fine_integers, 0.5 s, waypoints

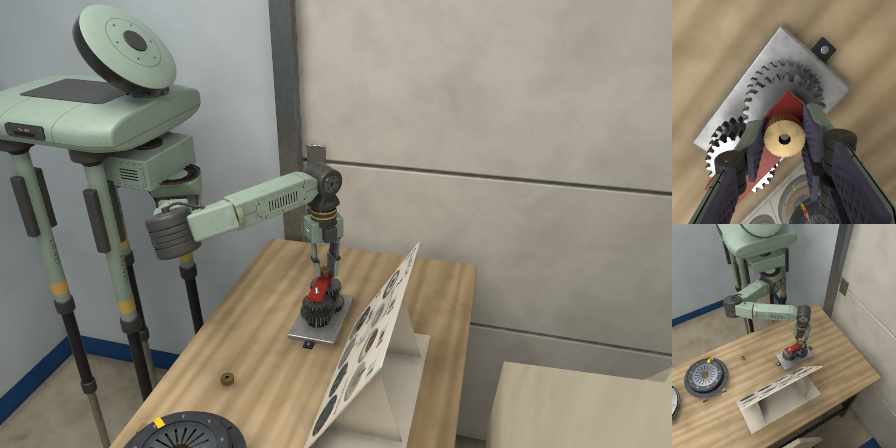R 635 10 133, -1 0 -100, 71 70 0, 28. Base. Camera 1111 -1110 925, -32 82 -48, 93 36 -2
63459,1011,13349,-12095,-28931,20,2823,0,0,0

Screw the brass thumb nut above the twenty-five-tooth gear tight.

63457,1010,13349,-25523,-18334,112,2353,8,3,1
